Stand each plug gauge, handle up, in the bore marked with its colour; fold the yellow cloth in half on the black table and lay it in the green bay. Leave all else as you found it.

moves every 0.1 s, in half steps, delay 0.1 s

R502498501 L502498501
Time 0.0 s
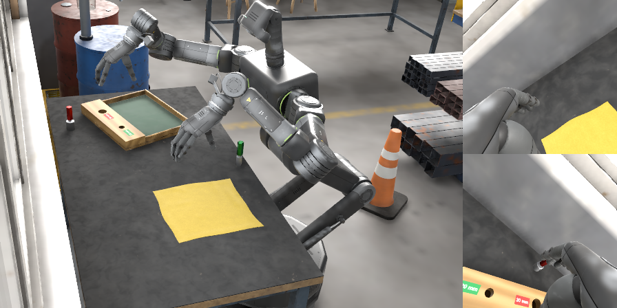C531 R415707713500600500409500458096t515488623i521606624m504606625r487607622l472604602e448702788 L487703599500600500591500542096t515512623i521394624m504394625r487393622l472396602e571698586

R490504501t500506501i500494501m500494500r500494500l500496502
R473512502t500511501i500489501m500488500r500488500l500491504
R448524501500502500500t500511501i500488501m500488500r500488500 L501498503
R427534500500504500500t500512500i500488500m500488500r500488500l500496502
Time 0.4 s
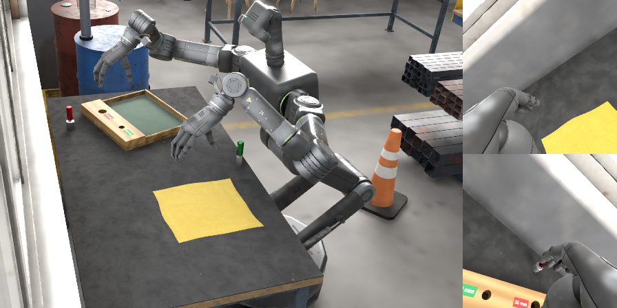C531 R411709713500600500409500458082t515498624i521594626m504595625r488595622l472596606e448703788 L487703599500600500591500542096t515512623i521394624m504394625r487393622l472396602e571698586

R412540497t500512500i500489500m500488500r500488500l501494503
R407544499499504502500t500512500i500490500m500488500r500488500l501489503
R404544499499504502500t500512500i500489500m500488500r500488500l500485502
R404546499499504502500t500502500i500499500m500499500r500495500l500491500
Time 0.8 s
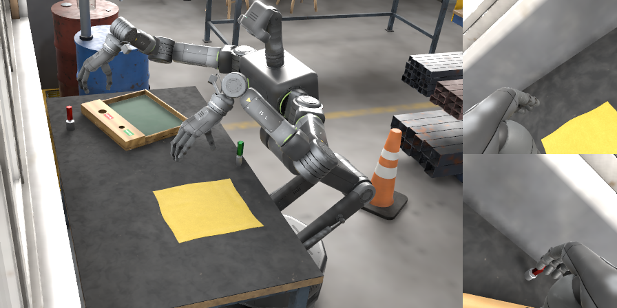C531 R393717713501600500408501461053t515513624i521580626m504580625r488580622l473584609e447706784 L487703599500600500591500542096t515512623i521394624m504394625r487393622l472396602e571698586

R407544499499504502500t500508499i500496499m500499499r500496500l500494500
R412540497t500502500i500496500m500496500l500498500
R426532499t500503500m500495500l500498500
R446522500501502503500t500502500i500499500m500500501
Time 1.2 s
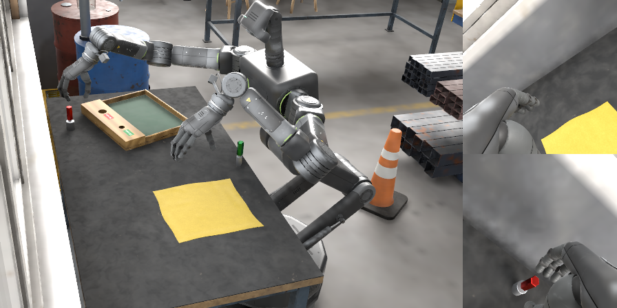C531 R376726712501600500407501462044t515517624i521576626m504576625r488577622l472579609e446707777 L487703599500600500591500542096t515512623i521394624m504394625r487393622l472396602e571698586

R469512500t501510499i500495499m500499500
R487504502t500501500i500499500
Rt500498500i500501500
hold
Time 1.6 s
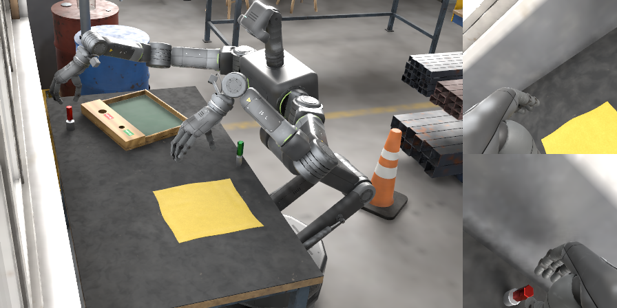C531 R372728712500600500407500463040t515520624i521575625m504576625r488576622l472578609e446706774 L487703600500600500591500542096t515512623i521394624m504394625r487393622l472396602e571698586

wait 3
R503496502
R503494502
hold
hold
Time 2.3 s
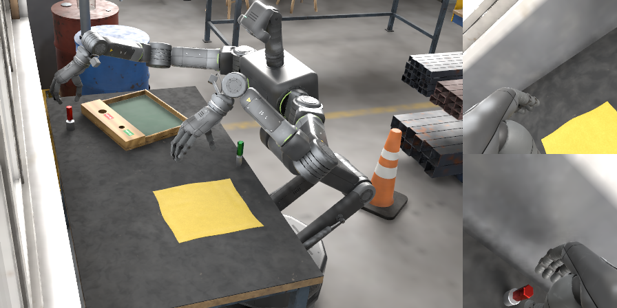C531 R372727712500600500407500463042t515519624i521575625m504576625r488576622l472578609e446706775 L487703599500600500591500542096t515512623i521394624m504394625r487393622l472396602e571698586

hold
R502514501
R503532502t500502500i500498500m500497500r500497500l500497500
R502550504t500504500i500496500m500495500r500495500l500495500
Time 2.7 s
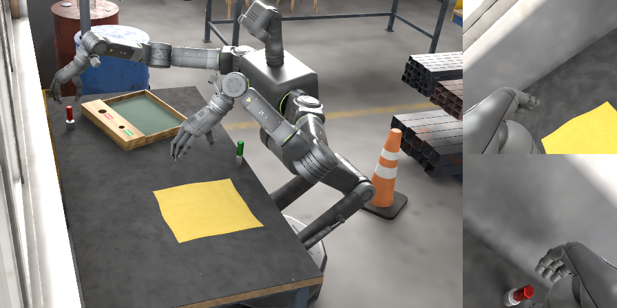C531 R372731712500600500407500463039t515520624i521574625m504574625r488575622l472576609e446708775 L487703599500600500591500542096t515512623i521394624m504394625r487393622l472396602e571698586

R501552503t500501500i500500501m500499500
R502548501t500505500i500498500m500499500
R502536501t500501500i500498500m500499500
R502518504t500503500i500496500
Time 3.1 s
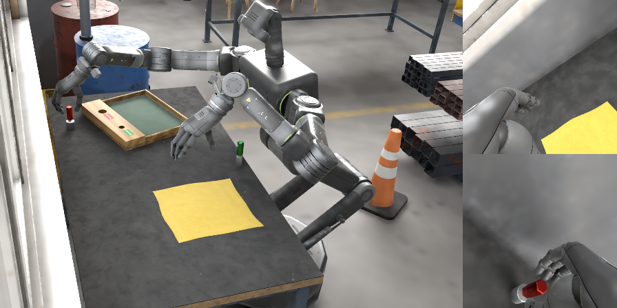C531 R372740712500600500407500463034t515523624i521572625m504572625r488571622l472573609e447712777 L487703600500600500591500542096t515512623i521394624m504394625r487393622l472396602e571698586

Rt500509498i500494499m500496499
Rt500499500i500499500m500499500
Rt500499501i500498500m500498500r500497500l500497500
Rt500501501i500496500m500496500r500495500l500495500
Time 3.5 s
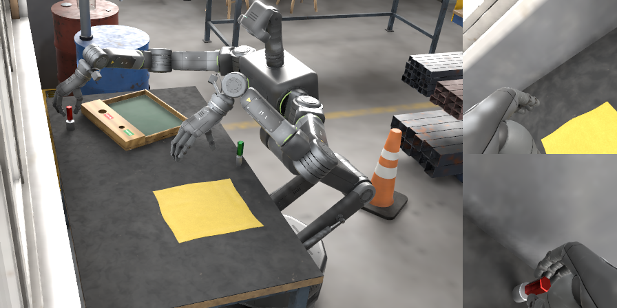C531 R372740712500600500407500463029t515525624i521568625m504569625r488570622l472571609e447713778 L487703600500600500591500542096t515512623i521394624m504394625r487393622l472396602e571698586

Ri500495500r500495500l500495500
Rt500505500i500495500m500496500r500495500l500495500
R502498501t500504500i500496500m500496500r500495500l500495500
Rt500504500i500495500m500496500r500495500l500495500
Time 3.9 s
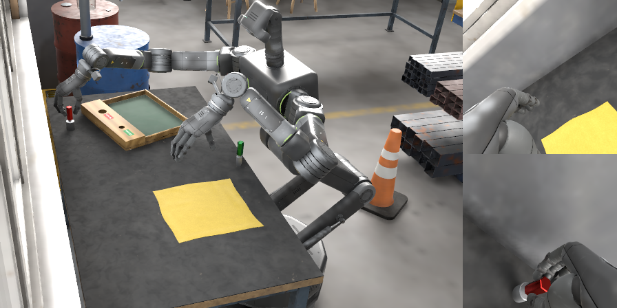C531 R372740712500600500407500463019t515530624i521563625m504564625r488564622l472566609e447713777 L487703599500600500591500542096t515512623i521394624m504394625r487393622l472396602e571698586

Rt500504500i500501500m500496500r500495500l500495500
R502498501t500499500m500496500r500495500l500495500
Rt500504499i500496499m500500499r500496500
Rt500510497i500492498m500499499
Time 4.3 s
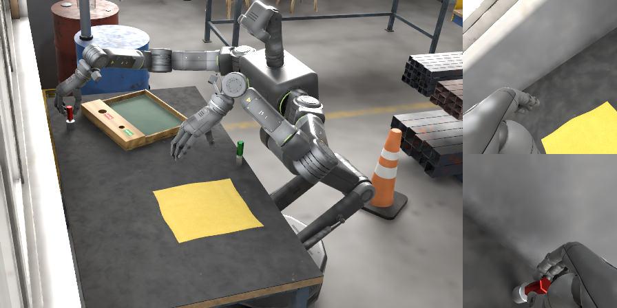C531 R372740712500600500407500463015t516531624i521561625m504562625r488557622l472559609e447713777 L487703600500600500591500542096t515512623i521394624m504394625r487393622l472396602e571698586

R502494501
R502476504t501510497m500497499
R507454507t501509497m500496498
R515424514i499496499m500495498e497474501
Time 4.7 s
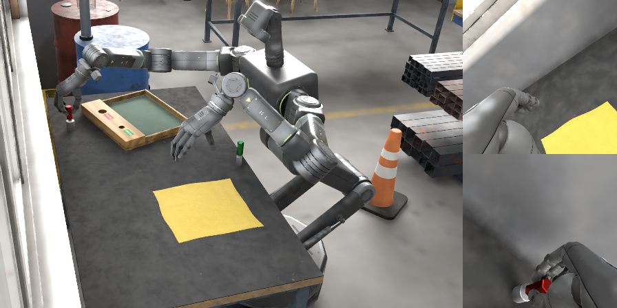C531 R373737713500600500407500463010t516536623i521557624m504563625r488557622l472559609e447711777 L487703599500600500591500542096t515512623i521394624m504394625r487393622l472396602e571698586

R525408520499502502500t500509497m501493497
R546414536t500510497i500496499
R567434551499504502500t500511496i500495498
R586460567499504502500t500512496i500495498m500492497r500499500l500499500
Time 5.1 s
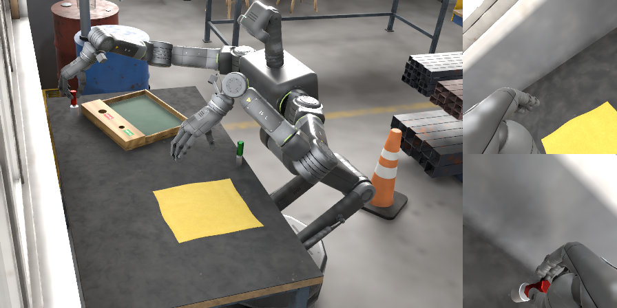C531 R382721720498600500406498465009t516536623i521557624m504563625r488557622l472559609e447707784 L487703599500600500591500542096t515512623i521394624m504394625r487393622l472396602e571698586

R591474570498506503500
R583488563m500491497
R571498553501504503500t499512496r500499500
R546516533
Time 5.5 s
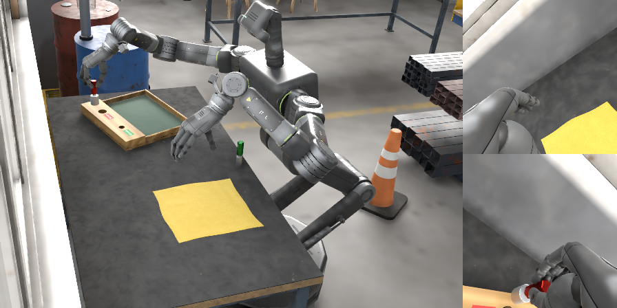C531 R395719730496600499406496467009t516536623i521557624m503563626r488556622l472558609e452709801 L487703600500600500591500542096t515512623i521394624m504394625r487393622l472396602e571698586

R523528516
R507524504
hold
hold
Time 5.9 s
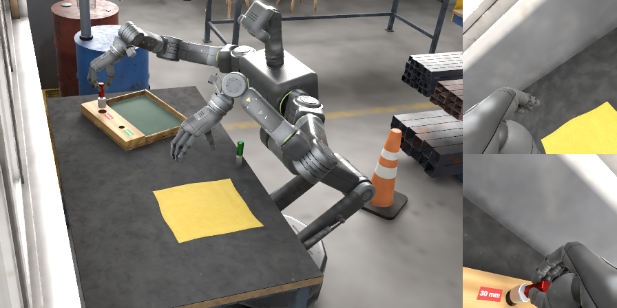C531 R398724732496600500405496468008t516536623i521556624m503563626r488555622l472558609e454711805 L487703600500600500591500542096t515512623i521394624m504394625r487393622l472396602e571698586

Rm501490496l501499500
hold
hold
R500506500
